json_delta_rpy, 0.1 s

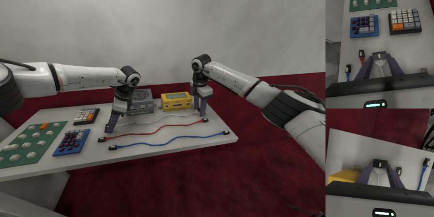R 611 -259 14, 3 -19 -98, -99 -16 0, 51. L 537 200 16, -8 49 -87, 99 15 0, 51. Base. Head -6 37. Camera 156 -9 388, 80 -8 -60, -10 -100 0

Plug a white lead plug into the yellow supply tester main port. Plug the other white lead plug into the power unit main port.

{"right": {"position": {"x": 0.0, "y": 0.0, "z": 9.0}, "rotation": {"roll": 0.0, "pitch": 0.0, "yaw": 0.5}, "grip": 0.32}, "left": {"position": {"x": 0.0, "y": 0.0, "z": 10.0}, "rotation": {"roll": 0.1, "pitch": 0.1, "yaw": -0.5}, "grip": 0.33}}
